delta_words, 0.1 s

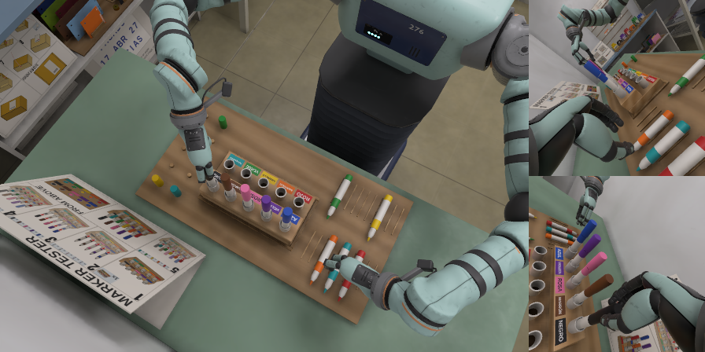R -130 721 280, -3 100 -3, 16 -2 -99, 16, tips 13 24 105, 18 53 106, 3 53 106. L 149 809 83, -15 98 9, 85 17 -49, 27, tips 12 -19 105, 17 -59 105, 3 -59 105. Base. Camera 922, -2 94 34, 100 2 0

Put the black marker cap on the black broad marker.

R left 1 up 14 tipaway 1 tipright 1 open 5t500497500i500502500m500502500 L right 0 close 1t500500500m500500500 B500500500
